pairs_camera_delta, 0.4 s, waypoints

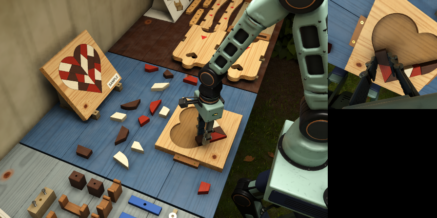R 139 92 1141, -1 70 71, -36 -67 65, 31. Base. Camera 1735, 1 -70 -71

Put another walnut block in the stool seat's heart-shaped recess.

position x=+0 y=+6 z=+6 grip=-6 | base forward=+0 left=+0 turn_left=+0.0
